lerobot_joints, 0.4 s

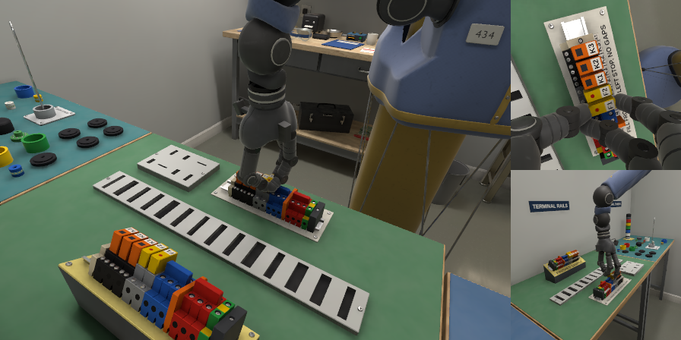R joints -29 125 8 125 -53 20 -1, 519 -481 77, -14 9 -99, -77 62 16, 4, tips 0 -16 173, 15 31 180, -15 -9 169. Torso joints 630. Camera 983 -429 418, -81 -15 -56, -21 98 5
{"j1.pos": -28.9, "j2.pos": 125.0, "j3.pos": 7.8, "j4.pos": 125.3, "j5.pos": -53.5, "j6.pos": 20.0, "j7.pos": -1.3, "grip.pos": 3, "thumb_x.pos": 0.0, "thumb_y.pos": -15.9, "thumb_z.pos": 173.1, "index_x.pos": 15.2, "index_y.pos": 30.6, "index_z.pos": 179.6, "middle_x.pos": -15.2, "middle_y.pos": -9.0, "middle_z.pos": 168.6, "t1.pos": 629.6}

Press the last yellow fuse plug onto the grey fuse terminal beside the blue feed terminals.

{"j1.pos": -30.0, "j2.pos": 124.9, "j3.pos": 7.9, "j4.pos": 124.8, "j5.pos": -53.1, "j6.pos": 19.9, "j7.pos": -1.5, "grip.pos": 0, "thumb_x.pos": 0.0, "thumb_y.pos": 18.7, "thumb_z.pos": 152.7, "index_x.pos": 15.2, "index_y.pos": -13.9, "index_z.pos": 160.3, "middle_x.pos": -15.2, "middle_y.pos": -20.3, "middle_z.pos": 161.3, "t1.pos": 629.3}
